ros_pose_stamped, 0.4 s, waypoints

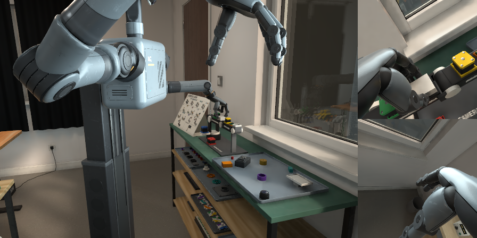R 456 -441 523, 0 0 -100, 98 -18 0, 96, tips 17 -13 122, 29 106 123, 6 107 125, -18 107 121. L 318 637 189, 4 -20 -98, -88 -47 6, 29, tips 18 -24 123, 26 -69 125, 6 -69 124, -14 -43 57. Base. Camera 465 -928 515, -25 94 -21, 97 26 -2
right_pose: {position: {x: 0.4562, y: -0.4412, z: 0.5234}, orientation: {x: -0.768, y: -0.641, z: -0.003, w: 0.000}}
right_gripper: {position: 0.0960}
right_thumb: {thumb_x: 0.0169, thumb_y: -0.0127, thumb_z: 0.1219}
right_index: {index_x: 0.0291, index_y: 0.1060, index_z: 0.1235}
right_middle: {middle_x: 0.0056, middle_y: 0.1070, middle_z: 0.1246}
right_ring: {ring_x: -0.0180, ring_y: 0.1068, ring_z: 0.1211}
left_pose: {position: {x: 0.3177, y: 0.6369, z: 0.1890}, orientation: {x: 0.855, y: -0.508, z: 0.069, w: 0.076}}
left_gripper: {position: 0.0285}
left_thumb: {thumb_x: 0.0184, thumb_y: -0.0240, thumb_z: 0.1231}
left_index: {index_x: 0.0256, index_y: -0.0693, index_z: 0.1247}
left_middle: {middle_x: 0.0056, middle_y: -0.0687, middle_z: 0.1242}
left_ring: {ring_x: -0.0136, ring_y: -0.0431, ring_z: 0.0566}
base: {forward: 0.0000, left: 0.0000, turn_left: 0.000}

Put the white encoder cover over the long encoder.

right_pose: {position: {x: 0.4562, y: -0.4407, z: 0.5235}, orientation: {x: -0.768, y: -0.641, z: -0.002, w: 0.000}}
right_thumb: {thumb_x: 0.0168, thumb_y: -0.0127, thumb_z: 0.1219}
left_pose: {position: {x: 0.3169, y: 0.6372, z: 0.1765}, orientation: {x: 0.855, y: -0.508, z: 0.069, w: 0.077}}
left_gripper: {position: 0.0139}
left_thumb: {thumb_x: 0.0219, thumb_y: -0.0576, thumb_z: 0.1102}
left_index: {index_x: 0.0236, index_y: -0.0504, index_z: 0.1188}
left_middle: {middle_x: 0.0056, middle_y: -0.0516, middle_z: 0.1174}
left_ring: {ring_x: -0.0135, ring_y: -0.0432, ring_z: 0.0567}
